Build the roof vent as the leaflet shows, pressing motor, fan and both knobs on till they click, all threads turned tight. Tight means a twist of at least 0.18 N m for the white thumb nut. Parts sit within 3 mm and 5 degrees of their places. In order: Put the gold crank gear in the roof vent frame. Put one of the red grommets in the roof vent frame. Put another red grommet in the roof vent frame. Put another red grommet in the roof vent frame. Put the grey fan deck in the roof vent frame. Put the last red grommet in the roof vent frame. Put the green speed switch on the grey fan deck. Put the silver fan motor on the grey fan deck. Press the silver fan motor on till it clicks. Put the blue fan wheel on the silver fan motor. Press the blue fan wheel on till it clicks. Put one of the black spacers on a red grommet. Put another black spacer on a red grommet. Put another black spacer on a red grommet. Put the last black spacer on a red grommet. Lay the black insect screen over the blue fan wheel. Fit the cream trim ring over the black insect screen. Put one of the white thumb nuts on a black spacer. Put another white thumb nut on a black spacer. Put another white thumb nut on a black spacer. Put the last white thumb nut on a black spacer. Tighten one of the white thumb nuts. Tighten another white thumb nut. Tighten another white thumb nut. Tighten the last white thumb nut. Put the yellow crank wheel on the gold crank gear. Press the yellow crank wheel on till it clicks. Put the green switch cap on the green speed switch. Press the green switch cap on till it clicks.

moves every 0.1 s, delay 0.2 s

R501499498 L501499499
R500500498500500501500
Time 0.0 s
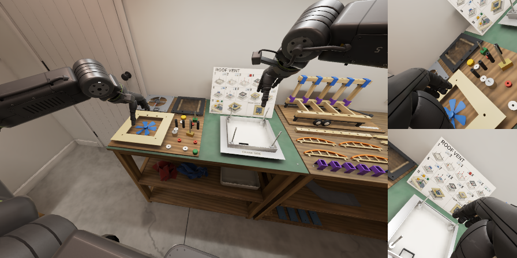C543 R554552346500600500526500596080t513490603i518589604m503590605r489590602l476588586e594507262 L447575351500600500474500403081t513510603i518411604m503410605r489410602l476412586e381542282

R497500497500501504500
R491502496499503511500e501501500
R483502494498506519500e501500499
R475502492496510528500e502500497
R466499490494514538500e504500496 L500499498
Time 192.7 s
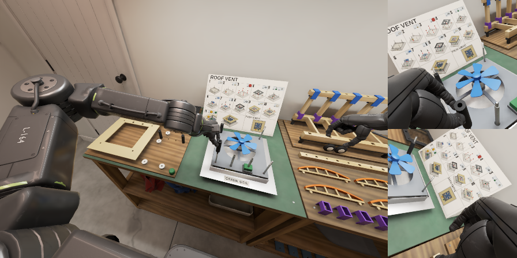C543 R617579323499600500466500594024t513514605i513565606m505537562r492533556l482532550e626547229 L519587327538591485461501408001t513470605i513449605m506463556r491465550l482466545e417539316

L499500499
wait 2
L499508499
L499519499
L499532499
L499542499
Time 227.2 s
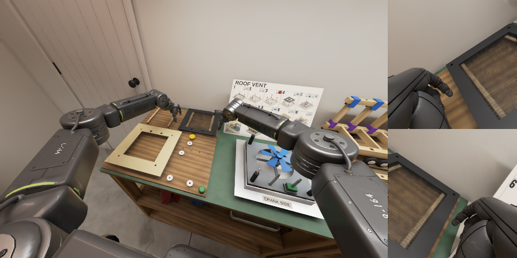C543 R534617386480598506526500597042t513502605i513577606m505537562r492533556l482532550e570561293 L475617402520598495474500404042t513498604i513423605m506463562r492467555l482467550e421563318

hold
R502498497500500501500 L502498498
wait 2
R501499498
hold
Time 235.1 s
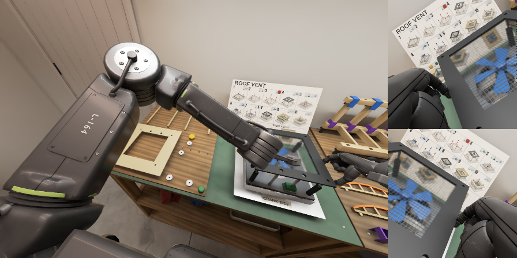C543 R605596303480597513526493596038t511505604i510575605m505537561r492534553l482534548e624557201 L550596318520598502475507403039t509496604i511425605m506463560r492466553l482467549e469525316

R497506500 L500506498
R497507500 L500507498
R497507500 L500507499
R497507499 L500507498
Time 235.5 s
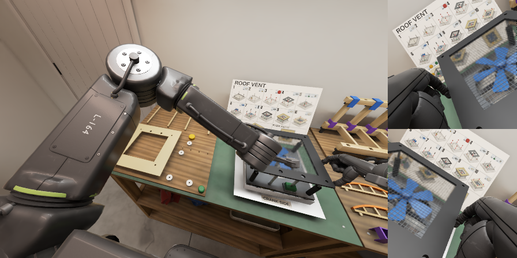C543 R605597303480597513526492596038t510505604i510575605m505537561r492534553l482534548e624557201 L550597317520598503475508403039t509496604i511425605m506463560r492466553l482467549e469526316

R497507499 L501507498
R497507499 L501507498
R497507499 L501507499
R497507499 L500507499
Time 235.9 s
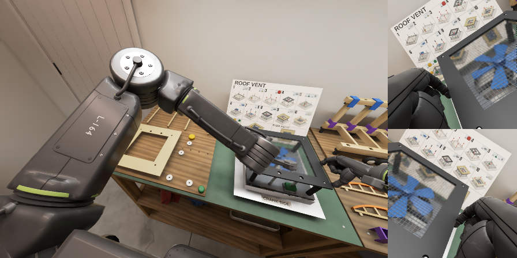C543 R605600303480597513526492596038t510504604i510575605m505537561r492534553l482534548e624557201 L550600317520598503476508403039t509496604i511425605m506463560r492466553l482467549e470528316

R496507499 L500507499
R496507499 L500507498
R497507499 L500507498
R497507500 L500507498
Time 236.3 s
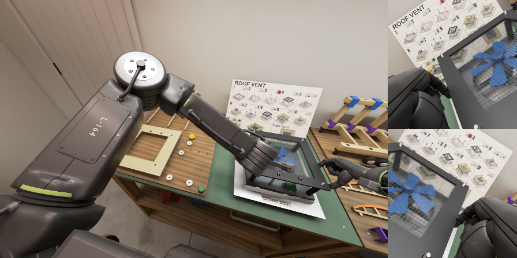C543 R605603303480597513526492596038t510505604i510575605m505537561r492534553l482534548e624557201 L550602317520598503475508403039t509496604i511425605m506463560r492466553l482467549e470530317

R497505500 Le504501499
hold
hold
hold
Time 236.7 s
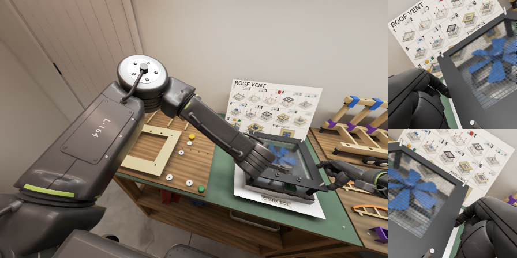C543 R605605303480597513526492596038t510504604i510575605m505537561r492534553l482534548e624557201 L550604317520598503476508403039t509496604i511425605m506463560r492466553l482467549e471530317

hold
R501499498i502501500r500500501 L496499499t503501500m500500501r500500501
R506498497t502497500i502502500l500500501 L491498501t503503500i502498500
R510498495t502495500i502504500m500500501r500500502 L487498502t503505500i502496500m500500502r500500502l500500501
R512496495t501495500i501504500 L485496503i501496500
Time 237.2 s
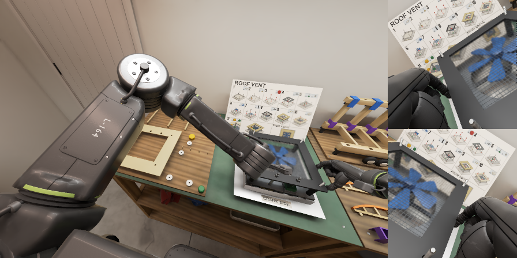C543 R605605303480597513526492596039t511504604i511575605m505537561r492534554l482534548e624557201 L550604317520598503475508403039t510496604i511425605m506463561r492466554l482467549e470530317

R509488496m500500501l501499501 L487486503500501500500
R503478498500499499500 L488477503501503500500
R489467501499495497500 L478477508501511501500t500501500e467483500
R473459504498491494500 L462486513502520503500
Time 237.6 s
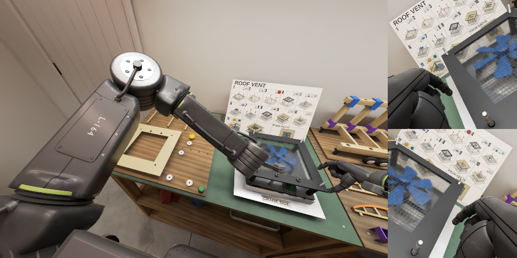C543 R609603302480597513526492596046t512499604i513579606m505537562r492534555l482533550e623557199 L546602318521598503475508404045t513500604i513421605m506463562r492466555l482467550e466528318

R457454507496485490500 L447497520502528504500
R446452509494482488500 L438504523503533504500e416500500
R443454509494481487500 L435508524503536504500e415501493
R446458507494482488500 L434509524503537504500e417504487
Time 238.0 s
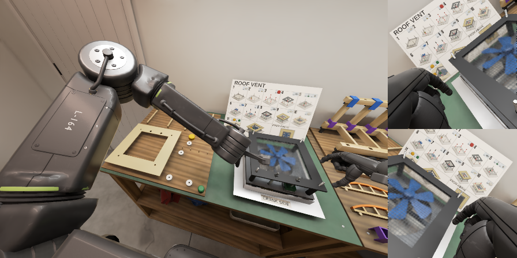C543 R603593303484598510518493598046t513499604i513579606m505537562r492534556l482533550e624556203 L537598322518598501459509409047t513501604i513421605m506463562r492466555l482467550e452525319

R457466505495485490500 L435509523503537504500e422508482
R467475503496488492500 L435509523503536504500e431509479
R479484502 L438509522503535504500e444510479
L442508523503533503500e450519481
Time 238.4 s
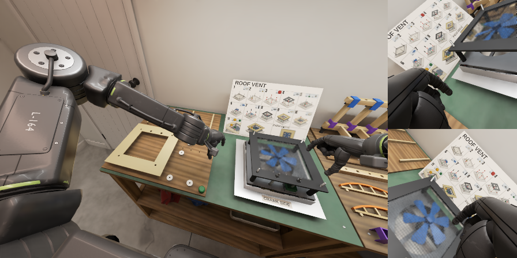C543 R587579305497600501496499600046t513499604i513579606m505537562r492534556l483533550e627547218 L515601330513599497424508435047t513501604i513421605m506463562r492466555l482467550e421527314

L444507523504532503500e451537483
R499499499 L442508523504534503500
L438509523504536504500
L435509522503538503500
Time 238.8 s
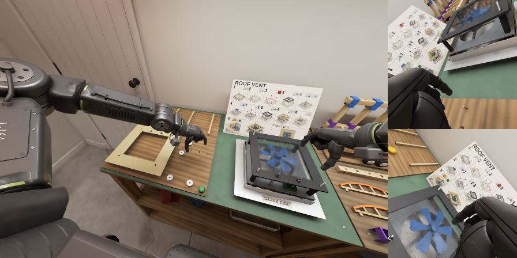C543 R583576306501600500492500600046t513499604i513579606m505537562r492534556l483533550e626546221 L499604337508600497408506462047t513501604i513421605m506463562r492466555l482467550e409531309

L437509521503538503500
L440509520503536503500e492519496
L452513517502529503500e500513502
L467519511502520502500e504510505
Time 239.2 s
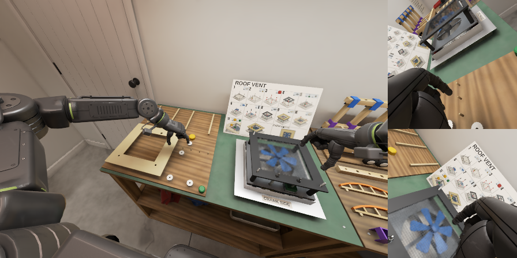C543 R583576306500600500492500600046t513499604i513579606m505537562r492534556l483533550e627546221 L479607345503600498400503498047t513501604i513421605m506463562r492466555l482467550e398546304

L482520506501512502500
hold
hold
hold
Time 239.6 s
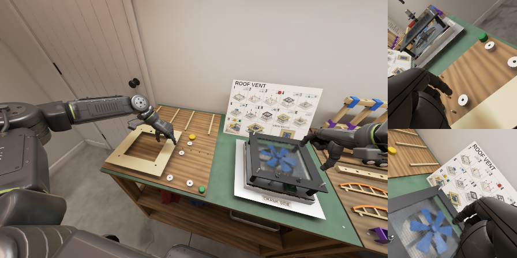C543 R583576306500600500492501600046t513499604i513579606m505537562r492534556l483533550e627546221 L467613349501600500403501524047t513501604i513421605m506463562r492466555l482467550e397550304

hold
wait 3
R499500500 L499500499
hold
hold
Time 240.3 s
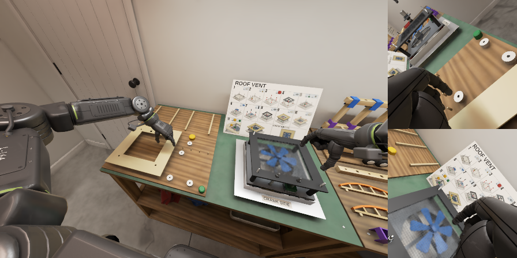C543 R583576306500600500492500600046t513499604i513579606m505537562r492534556l483533550e627546221 L466614350500600500404500526047t513501604i513421605m506463562r492466555l482467550e397550305

hold
L500501500t500499500
L500511499i500501500
L500523499
L500531499
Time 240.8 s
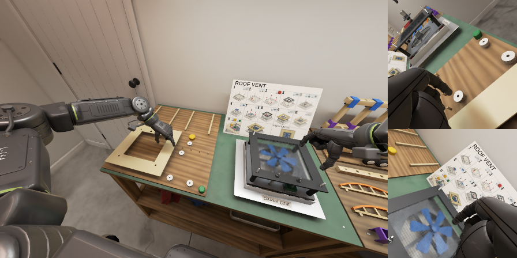C543 R583576306500600500492501600046t513499604i513579606m505537562r492534556l483533550e627546221 L466615350500600500404500526046t513501604i513421605m506463562r492466555l482467550e398551305

L500532499
L499523499
hold
hold
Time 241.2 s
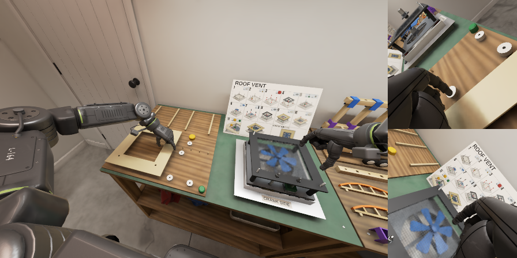C543 R583576306500600500492501600046t513499604i513579606m505537562r492534556l483533550e627546221 L466624350500600500404500526045t513500604i513422605m506463562r492466555l482467550e399554306

L500501499
hold
hold
Lt500497500i500502500
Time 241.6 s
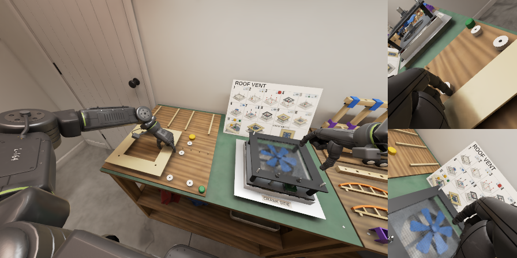C543 R583576306500600500492500600046t513499604i513579606m505537562r492534556l483533550e627546221 L466626350500600500404500526045t513500604i513422605m506463562r492466555l482467550e399555306

Lt500494500i500504500
Li500504500
Lt500495500i500504500
Lt500496500i500504500
Lt500496500i500504500
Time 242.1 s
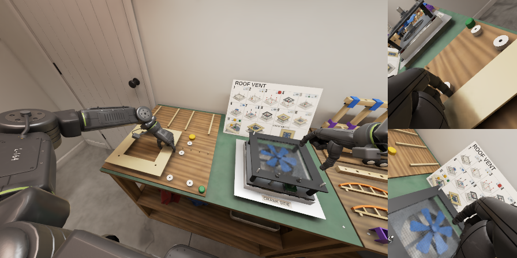C543 R583576306500600500492500600046t513499604i513579606m505537562r492534556l483533550e627546221 L466626350500600500404500526036t513494604i513427605m506463562r492466555l482467550e399555306

L500500499t500501500i500505500
Lt500496500
Lt501487499i501512499m500500498r500500498l501500499
Lt501478498i501519498m500500497l501500498
Lt501477497i501520497r500500497
L500499500500499500500t502476497i502522497m500500497l500500498
Lm500500497r500500498l500500498
L500499501500498500500r499500498
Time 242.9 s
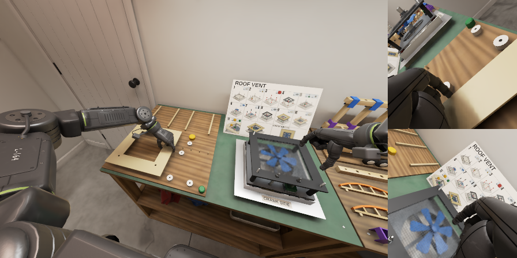C543 R583576306500600500492500600046t513499604i513579606m505537562r492534556l483533550e627546221 L466626350500600500404500526033t512492604i512430605m506463560r492466553l482467548e399555306

L499499501500497499500t501477496m500500497r499500498l500500498
L499499503500495499500
L499500504500493500500m500500498r500500498l500499498e500497501
L499500507500490500500m500500498r500499498e499497500
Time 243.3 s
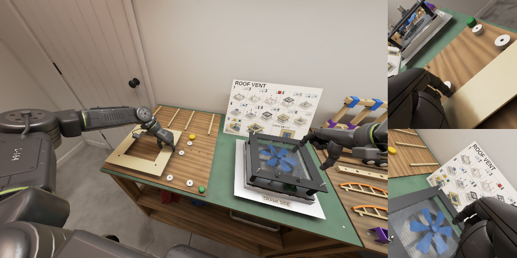C543 R583576306500600500492500600046t513499604i513579606m505537562r492534556l483533550e626546221 L466626350500600500403500525033t513492604i513429605m506463557r492466551l482467546e399555306

L498499509500487500500e500497499
L496499513500483500500e499497498
L494499517500479500500t504478497i501523496m500499499r500499498l500499499
L492499520501475500500
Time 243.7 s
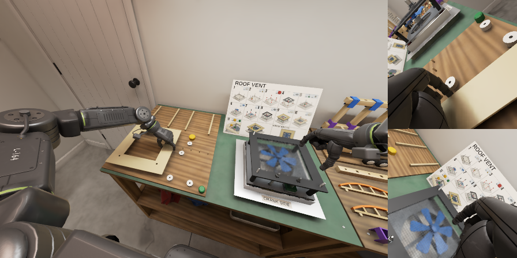C543 R583576306500600500492501600046t513499604i513579606m505537562r492534556l483533550e626546221 L465626353500600500401500514033t510492604i514429605m506463554r491465549l482466544e399554306

L491499521501472500500
L491499521501472500500t506477497r500499499
L491499521500473500500
L491499520500475500500
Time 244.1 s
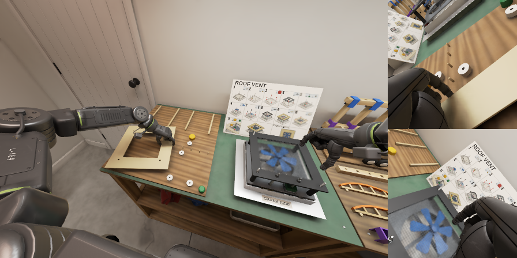C543 R583576306500600500492500600046t513499604i513579606m505537562r492534556l483533550e627546221 L463626359500600500401500487034t511492604i513429605m506462553r491464547l482465543e397553305

L492499518500478500500
L495499512
L497499506501492500500
hold
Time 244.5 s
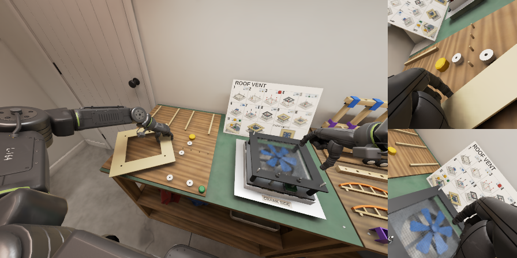C543 R583576306500600500492500600046t513499604i513579606m505537562r492534556l483533550e627546221 L461626365500600499407500462034t512492604i513430605m506462553r492464547l482465543e397552305

hold
hold
hold
L498499503500496500500
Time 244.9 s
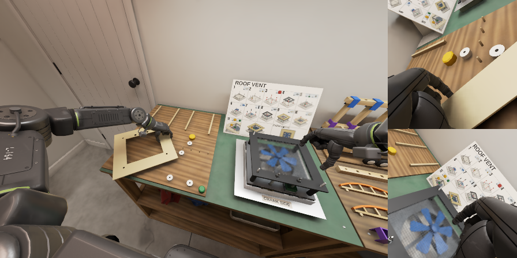C543 R583576306500600500492500600046t513499604i513579606m505537562r492534556l483533550e627546221 L460626366500600500409500458034t513492604i513430605m506462553r492464547l482465543e397551305

L496499506500491500500
L493499512500485500500e500500500
L490499516500479500500e500501500
L486500519500474500500e499502499
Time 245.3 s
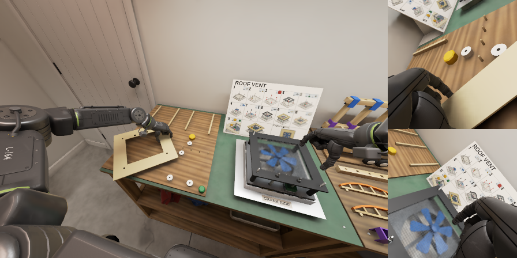C543 R583576306500600500492500600046t513499604i513579606m505537562r492534556l483533550e627545221 L459626368500600500411500454034t513492604i513430605m506462553r492464547l482465543e397551305

L482499520500470500500e498504499
L479499521500468500500e498501498
L476499520501466500500e497503498
L473500519501465500500
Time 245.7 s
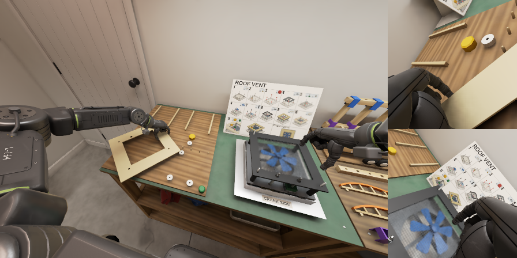C543 R583576306500600500492500600046t513499604i513579606m505537562r492534556l483533550e626545221 L455625374500600499427500432034t512492604i513430605m506462553r492464547l482465543e397552304

L471499517501464500500
L469499514501463500500
L468499511501463500500
L467500508501463500500t506476497
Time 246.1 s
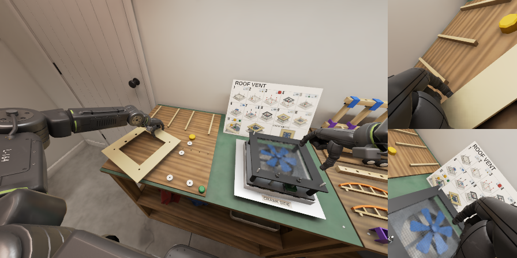C543 R583576306500600500492500600046t513499604i513579606m505537562r492534556l483533550e627546221 L447626380500600500456500410034t512492604i513430605m506462553r492464547l482465543e395553303

L466500505500464500500
L466499501500464500500
L465499498500464500500e498499497
L466500494500463500500
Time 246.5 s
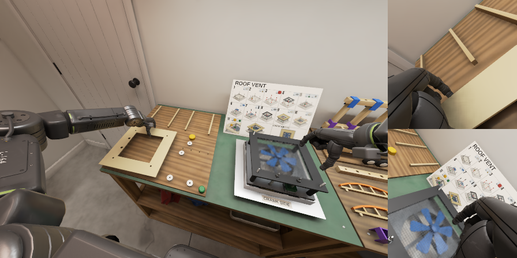C543 R583576306500600500492501600046t513499604i513579606m505537562r492534556l483533550e627546221 L438626382500600500488500401034t512492605i514430605m506462553r492464547l482465543e394553302

L466500492500463500500
L468500488500463500500
L469500485500464501500
L471500482500464501500
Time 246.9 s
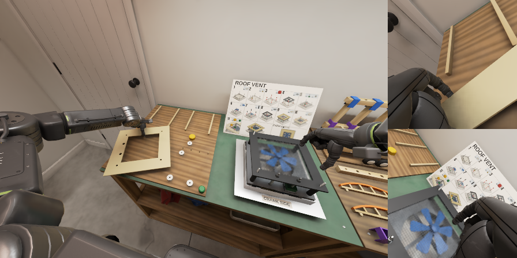C543 R583576306500600500492500600046t513499604i513579606m505537562r492534556l483533550e627546221 L426626381501600500531499405034t512492605i514430605m506462553r492464547l482465543e393553300

L473500480500464501500
L476500478500465500500e501497499
L480500478500466500500e502496502
L484500477500468500500
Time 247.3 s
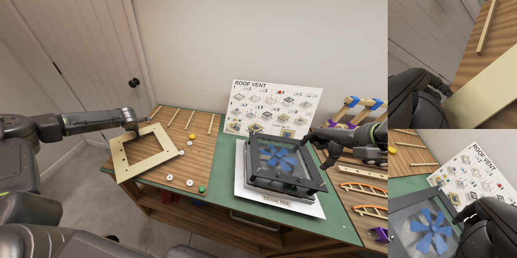C543 R583576306500600500492500600046t513499604i513579606m505537562r492534556l483533550e627545221 L418626377501600500561500421034t513492605i514430605m506462553r492464547l482465543e392554299

L487500478500469501500
L491500478499472500500e507490506
L493500480499474500500e510481509
L495500482499479500500e511479510
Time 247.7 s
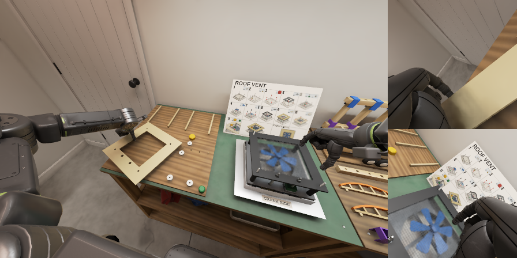C543 R583576306500600500492501600046t513499604i513579606m505537562r492534556l483533550e627546221 L412626369501600501587500450034t513492605i514430605m506462553r492464547l482465543e392553299

L496499485500482501500e511480509
L497498488500487501500e509485507
L498498491500490501500t504477495i501519497e507489505
Le505494504
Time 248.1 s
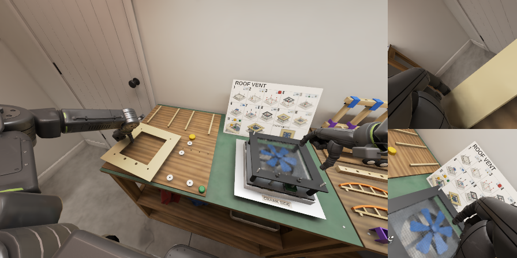C543 R583576306500600499492501600046t513499604i513579606m505537562r492534556l483533550e627546221 L411626364501600500595499469027t515488605i513434605m506462553r492464547l482465543e394548301

Lt502478495i501518497
hold
hold
hold
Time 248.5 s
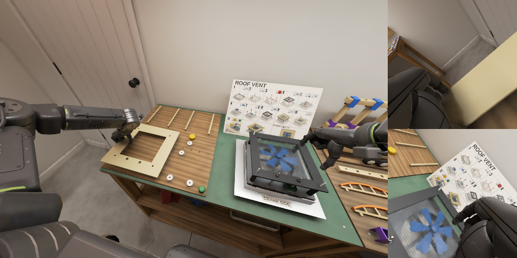C543 R583576306500600500492500600046t513499604i513579606m505537562r492534556l483533550e627545221 L410626362500600500597500477026t516487604i512434605m506462553r492464547l482465543e395545302

R489503502500501501500t500503500i500498500 L500501498t500484497i502515498
R477507506501502501500t500505501i500497501 L500503498t500495500i501505500
R460512512501503502500t500510501i500492501m500500498r500500498l500500498 L500505499t500501500i500499500
R446516517501505503500t500501500i500499500m500500501r499500500l499500500e491484550 L500505500t500501500
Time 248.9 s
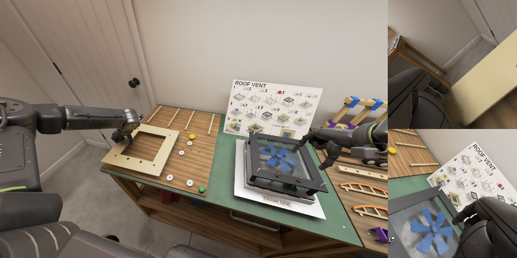C543 R580577307500600500493500600043t513501604i513578606m505537562r492534556l483533550e626545223 L410627362500600500597500477027t516488604i513434605m506462553r492464547l482465543e395545302

R434519521500506504500t500505500i500496500m500500499r500500499l500500499e485480564 Lt500501500i500499500
R428521523501506505500t500509500i500492500m500500498r500500498l500501498 L500501499t500501500i500499500
R424523523501507505500t500499500i500502500m500500501r500500501l500500501 L500499498t500505500i500495500m500500501r500501501l500500501
R423523523501507505500t500494499i500505499l500500501 L500497498t498511500i500489500m500501505l500500502
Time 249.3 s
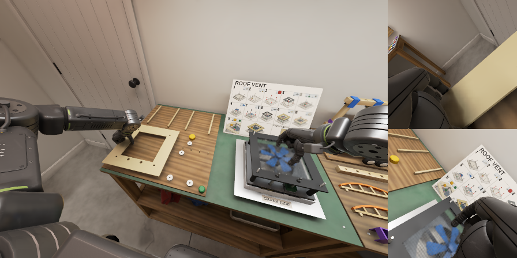C543 R565581312497600500498500600036t513506605i513573606m505537562r492534555l482533549e624541235 L410628362500600500597500477031t516491604i512431605m506462553r492464547l482465543e396546303

R422524523501507505500m500500502e454492579 L500496498t496511500i500488500m500500505r500502505l501502504
R422523523501507506500e444489574 L500494499t497506500i500494500m500500505r500501503l500501502
R422523524501507505500e435483568 L500484499t498501500i501500500m500500505r500501506l501502504e500489499
R423523524502507505500e430487562 L500474499500501499500l500501503e500481496
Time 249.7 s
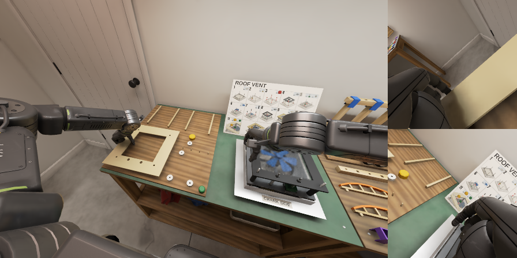C543 R538590321492600501506500600041t513502604i513576605m505536563r492534556l482533550e610536265 L410627362500600500597500477048t513502604i512419605m506463558r492466551l482466546e395546302

R423523524502507505500e426492555 L498470498501509498500i500501500l501501503e491480487
R423523523502507505500e422496548 L496473497502518497500t500499500r500500502e481491477
R423523523502507505500e422505541 L494480497502527497500e469508467
R423523524501507505500e422514535 L492486497503532496500e465523460
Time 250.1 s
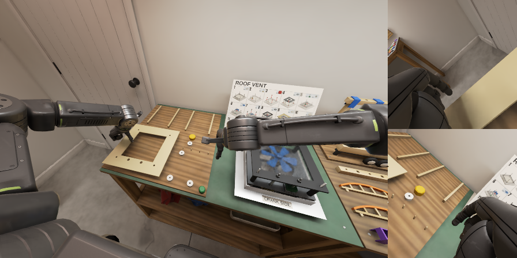C543 R517596327487599502512500599042t512502604i513577605m505536562r492534556l482533550e593533279 L410621362501600501596499473046t513501604i513421605m506463562r492466554l482467549e395541300

R423523524501507505500e426528530 L491490497503535496500e466532456
R424523524502507505500e431548525 L491492498504536495500e468534454
R428523523502507505500e437562519 L491492497504536495500e474532455
R436523520502506505500e442562512 L491492497504536495500
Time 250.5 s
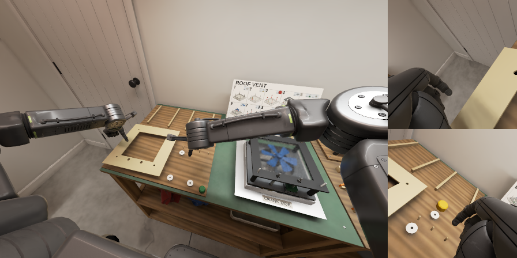C543 R493604335483599503520500598042t512502604i513577605m505536562r492534556l482533550e570536292 L408616362506600502582496442045t513500604i512421605m506463562r492466555l482467550e385546289

R454525514501505504500e457557504 L490492497504536495500
R472525508e471547500 L491492497504537495500
R488519504 L491493497504537495500e490512473
L491493497504537495500e492507479
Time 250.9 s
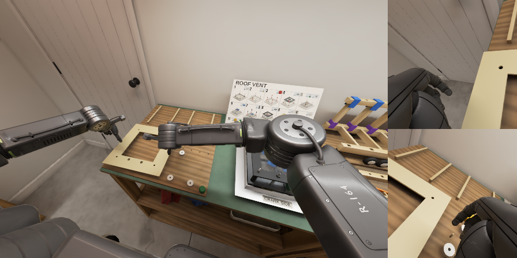C543 R474611341479598506526500597042t512502604i513577605m505536562r492534556l482533550e551553296 L405614361513599501553494416045t513500604i512421605m506463562r492466555l482467550e378555275

L491493498504536495500
L490492498504536495500
R501500499 L491492499505535496500
L491495499505532496500
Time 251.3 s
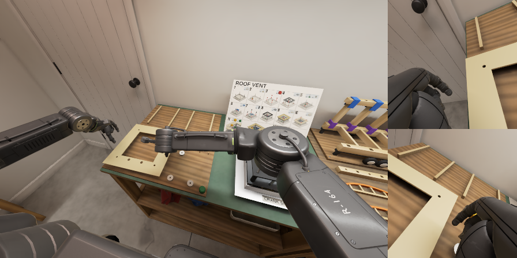C543 R472615343478597506527500596042t512502604i513577605m505536562r492534556l482533550e548561296 L402613361519598498512495401045t513500604i512421605m506463562r492466555l482467550e375559266

L494504499504525497500
L497513499502516498500
L499513498
L500509498
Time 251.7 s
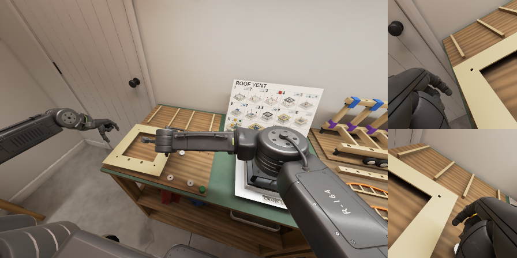C543 R472615343479597506527500596042t512502604i513577605m505536562r492534556l482533550e548561296 L400613361522597496482500402045t513500604i512421605m506463562r492466555l482467550e375559267

hold
hold
hold
hold
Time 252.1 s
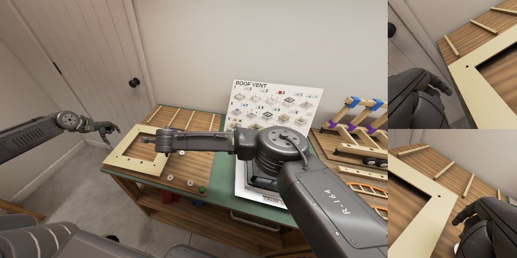C543 R472615343479597506527500596042t512502604i513577605m505536562r492534556l482533550e548561296 L400616360522597495479500402045t513500604i512421605m506463562r492466555l482467550e375558267

hold
hold
R502499498 L502498498501501500500
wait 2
L502499499500500500500
L501499499
hold
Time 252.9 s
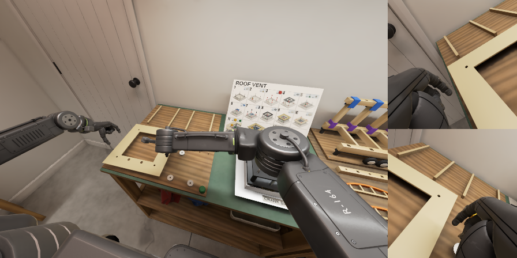C543 R472615342479597506527500596042t512502604i513577605m505536562r492534556l482533550e549561296 L400615360522597495479500402045t513500604i512421605m506463562r492466555l482467550e375559267

hold
R501506499 L501506498t499498500i500502500
R501514499e499515498 L501514497t500494501i501508501
R501524499500499501500e498526497 L501523497t500498500i500502500
R501529499e499534495 L501527497
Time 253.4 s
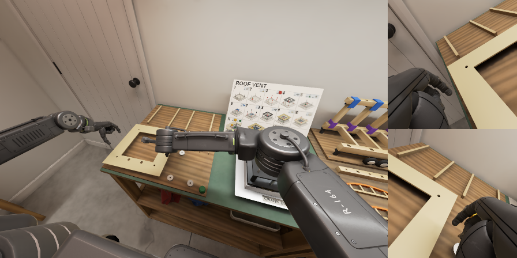C543 R472616342479597506527500596042t512502604i513577605m505536562r492534556l482533550e549561296 L400616360522597495479500402045t513500604i512421605m506463562r492466555l482467550e375558267

R501529499e499536493 L501527498
R500524499 L501523498i500499500
R500516499 L501515498
hold
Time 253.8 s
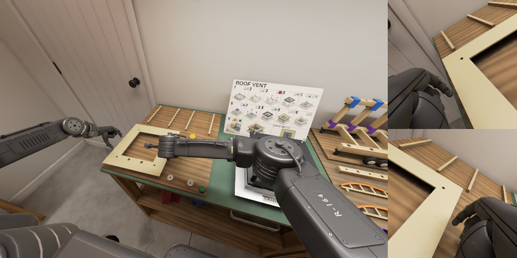C543 R472623343478597506526500597042t512502604i513577605m505536562r492534556l482533550e549570295 L400624360522597495479500402041t513497605i512424605m506463562r492466555l482467550e376558269

hold
hold
hold
R499499499 L504498499
